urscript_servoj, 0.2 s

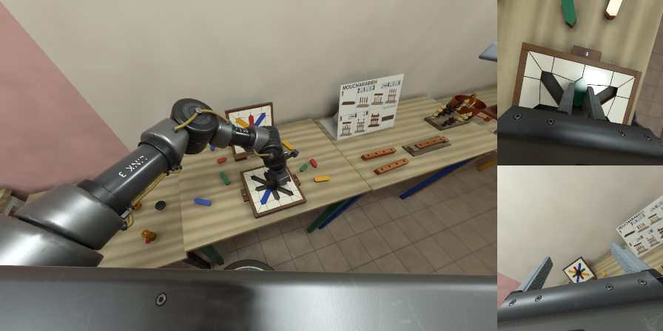R joints 60 117 -35 144 -21 -10 -33, 421 -413 1367, 95 26 -16, 18 -90 -41, 110. L joints 83 -14 -121 66 -41 1 -76, 520 -147 847, 11 -32 -94, -94 -33 0, 22. Torso joints 802. Base. Head 1 53. Camera 124 1 1488, 60 1 -80, 2 -100 0
servoj([1.0394, 2.0421, -0.6175, 2.5109, -0.3736, -0.1706, -0.5818]) # right
rq_move(0) # right
servoj([1.4524, -0.2519, -2.1195, 1.1581, -0.7108, 0.0107, -1.3199]) # left
rq_move(205) # left
set_torso([0.802])
set_base([0.000, 0.000, 0.0000])
set_head([0.0172, 0.9330])

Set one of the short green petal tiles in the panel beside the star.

servoj([1.0368, 2.0420, -0.6128, 2.5105, -0.3751, -0.1702, -0.5795]) # right
servoj([1.4282, -0.2458, -2.0885, 1.1413, -0.7348, -0.0061, -1.3531]) # left
rq_move(226) # left
set_base([0.000, 0.000, -0.0003])
